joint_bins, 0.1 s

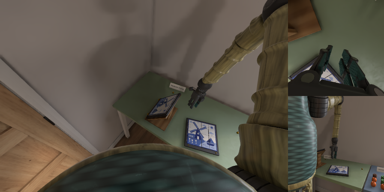R joints 121 28 -7 105 -27 -15 -15, 630 -471 99, -1 3 -100, 23 -97 -3, 32. Torso joints 820. Camera 126 -12 883, 63 -8 -77, -12 -99 0

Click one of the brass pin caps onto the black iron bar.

124 124 132 117 138 121 139 73 128
